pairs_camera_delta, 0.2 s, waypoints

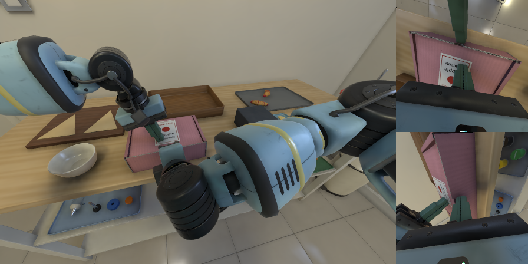R -80 72 381, -32 -10 94, 22 96 18, 0. L -119 15 407, 23 67 70, -94 34 -2, 1. Base. Head 1 41. Camera 367, 0 -75 -66

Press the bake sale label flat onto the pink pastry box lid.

R: position x=-1 y=-1 z=+2 rotation rx=+0.0 ry=-0.1 rz=+0.0 grip=+5 | L: position x=+3 y=+9 z=-2 rotation rx=-1.2 ry=+0.2 rz=+0.0 grip=+5 | base forward=+0 left=+0 turn_left=+0.0
